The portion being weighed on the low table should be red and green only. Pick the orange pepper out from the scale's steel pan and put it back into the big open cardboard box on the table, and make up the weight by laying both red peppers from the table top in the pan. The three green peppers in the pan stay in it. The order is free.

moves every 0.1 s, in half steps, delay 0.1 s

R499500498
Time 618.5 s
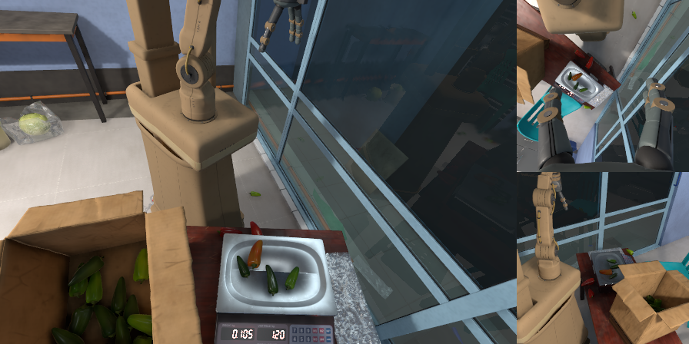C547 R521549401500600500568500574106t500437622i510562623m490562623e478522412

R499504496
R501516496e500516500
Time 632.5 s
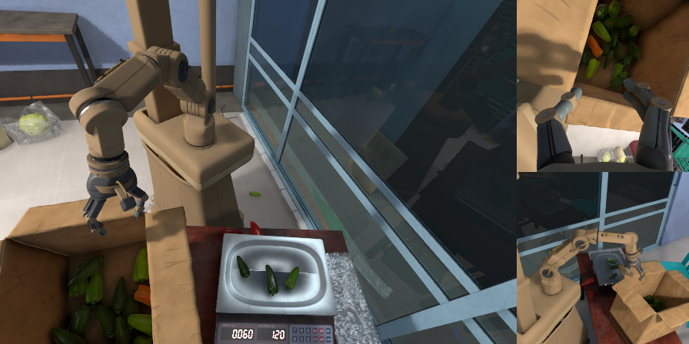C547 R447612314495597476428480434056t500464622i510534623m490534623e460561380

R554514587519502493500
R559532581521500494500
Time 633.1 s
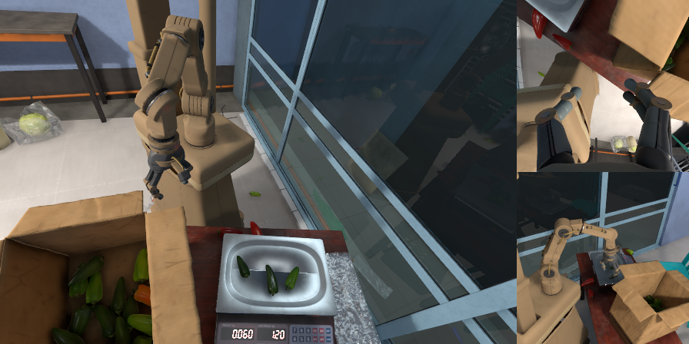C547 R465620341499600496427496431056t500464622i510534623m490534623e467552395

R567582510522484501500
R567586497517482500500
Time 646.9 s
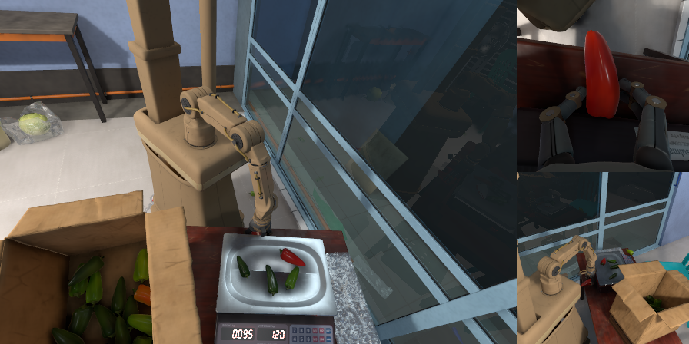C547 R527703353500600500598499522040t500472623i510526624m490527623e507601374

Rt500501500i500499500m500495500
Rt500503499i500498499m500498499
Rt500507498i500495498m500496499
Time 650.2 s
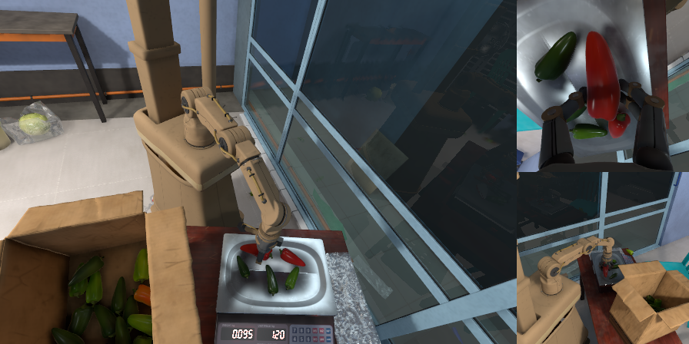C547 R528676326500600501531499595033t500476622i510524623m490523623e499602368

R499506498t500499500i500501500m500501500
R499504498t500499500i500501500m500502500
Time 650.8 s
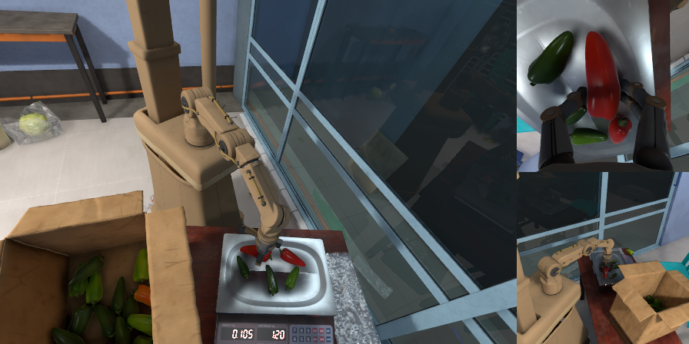C547 R528678326500600500530500595039t500473622i510527623m490526623e500604368

Rt500490500i500510500m500511500
hold
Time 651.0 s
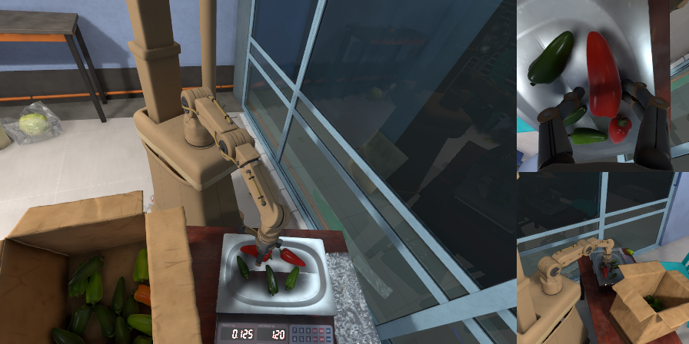C547 R528678326500600500530500595052t500466622i510533623m490532623e500604368

R498494501
R498482501
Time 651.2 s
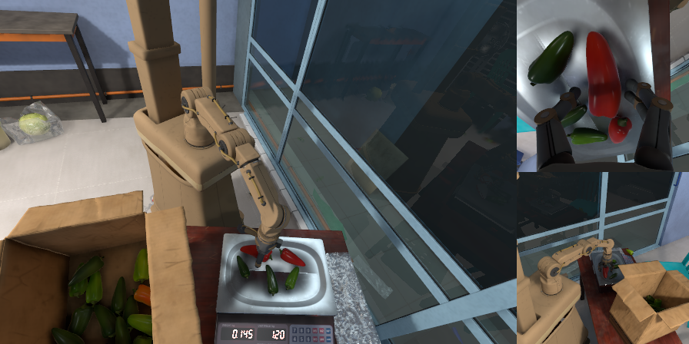C547 R528678326500600500530500595060t500462622i510536623m490537623e500604368

R496462501t500495500i500505500m500504500
R495440504t500490500i500510500m500510500
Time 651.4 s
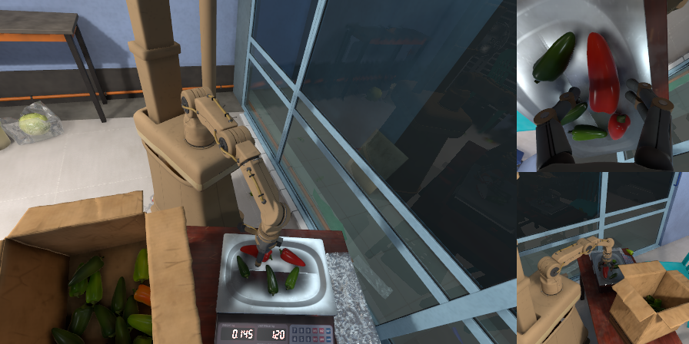C547 R528675326500600500530500595061t500462622i510537623m490537623e499602368

R493426509t500485500i500515500m500515500
R490418514t500482500i500517500m500517500
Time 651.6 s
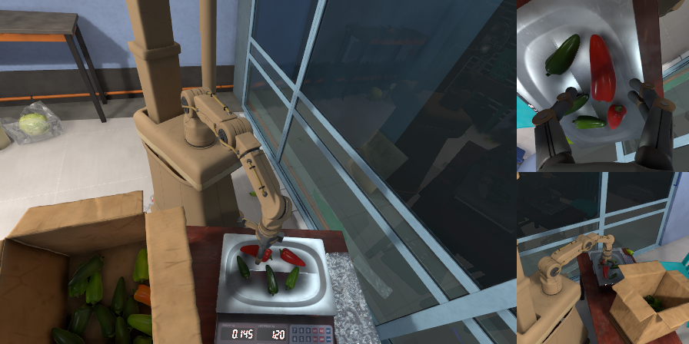C547 R527668327500600500531500595073t500456622i510543623m490543624e499595368

R486418520t500486500i500514500m500514500
R483424523i500510500m500511500
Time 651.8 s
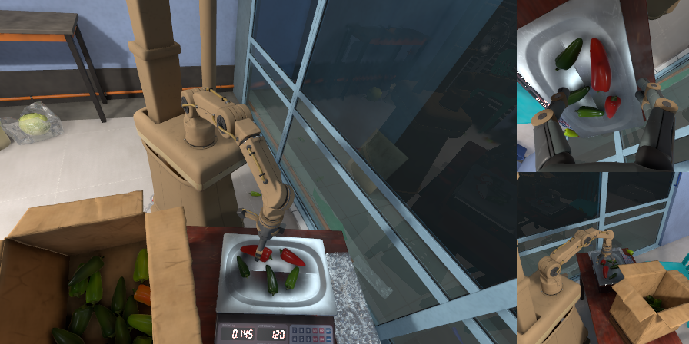C547 R526658329500600500530500595096t500444623i510554624m490554624e498587370

R484440521t500495500i500506500
R486458515m500503500
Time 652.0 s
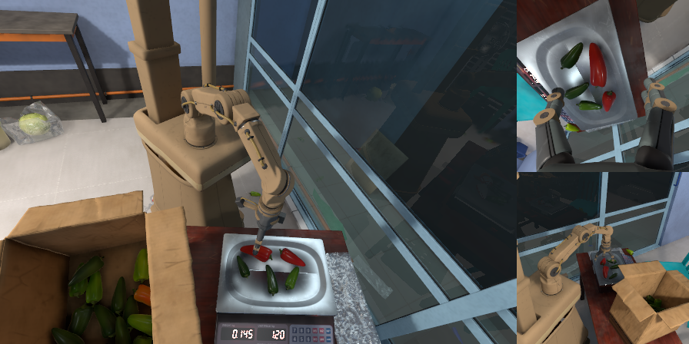C547 R524650331500600500530500595106t500439623i510561623m490562623e496579373

R491476510i500501500
hold
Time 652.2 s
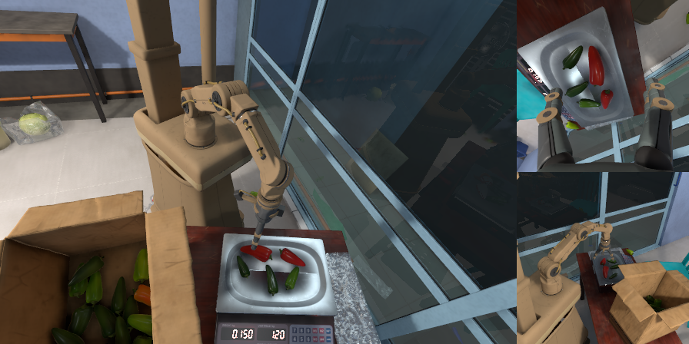C547 R523646333500600500530500595106t500437623i510563623m490563623e494575375

R500500500
hold
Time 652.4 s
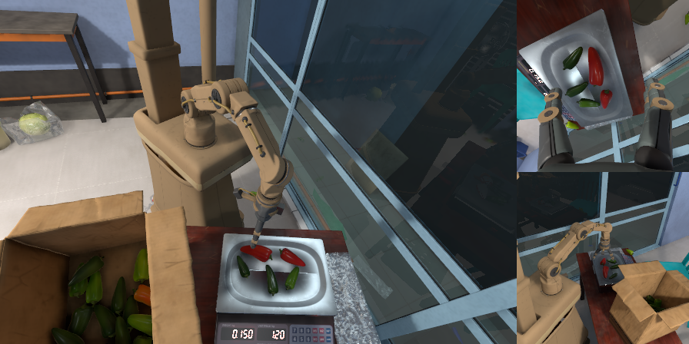C547 R523646333500600500530500595106t500437623i510563623m490563623e494574375

hold
hold
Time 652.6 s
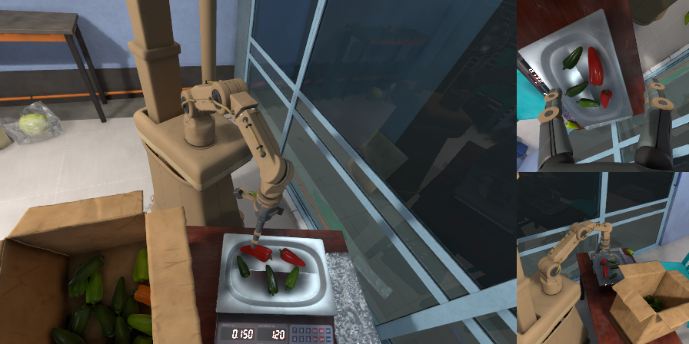C547 R523646333500600500530500595106t500437623i510563623m490563623e494574375

hold
hold
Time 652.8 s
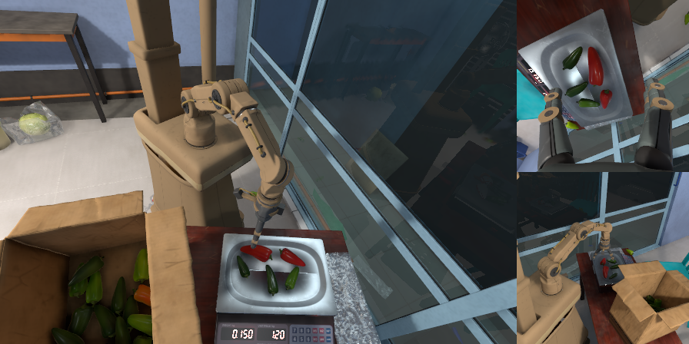C547 R523646333500600500530500595106t500437623i510563623m490563623e494574375

hold
hold
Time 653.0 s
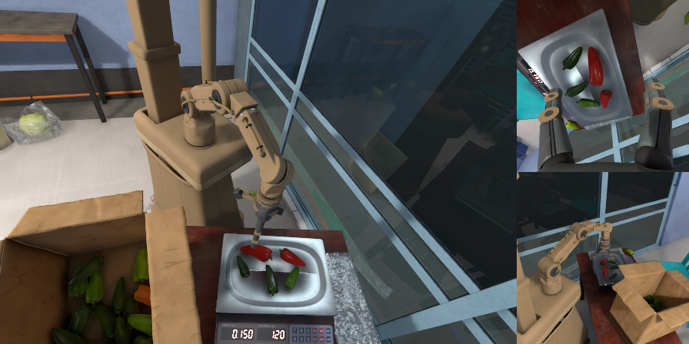C547 R523646333500600500530500595106t500437623i510563623m490563623e494574375

hold
hold
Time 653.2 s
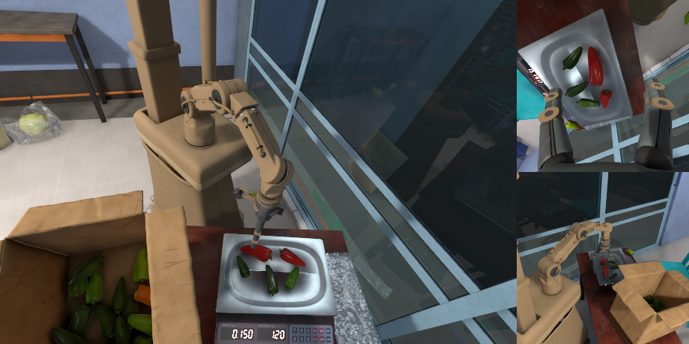C547 R523646333500600500530500595106t500437623i510563623m490563623e494574375

done
